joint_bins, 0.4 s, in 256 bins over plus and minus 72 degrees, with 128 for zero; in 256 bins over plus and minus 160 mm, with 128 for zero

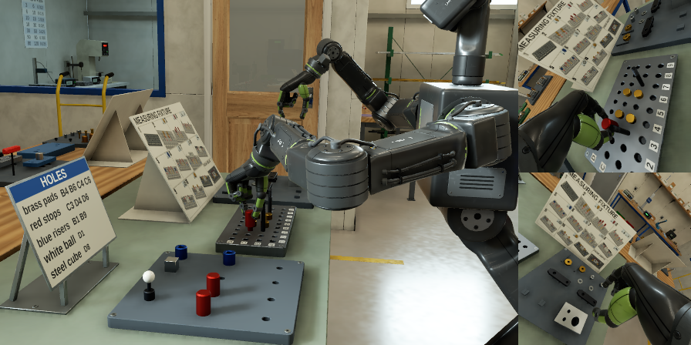R joints 52 74 -13 110 79 -96 19, 432 -405 222, 0 0 -100, 100 9 0, 28, tips 15 17 124, 15 76 125, 6 44 75, -10 40 66, -21 39 60. L joints 79 41 -81 112 63 -63 34, 480 66 49, 0 1 -100, -77 64 0, 8, tips 15 -31 124, 15 -63 125, 7 -45 62, -10 -43 56, -22 -41 51. Torso joints 407. Base. Camera 296 1172 399, 14 -96 -22, -99 -15 2

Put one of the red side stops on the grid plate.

128 128 128 128 128 128 128 76 128 128 128 128 128 128 128 128 128 128 128 128 128 128 128 126 128 127 128 126 129 128 0 128 128 128 128 128 128 128 128 128 128 128 128 128 128 128 128 128 128 128
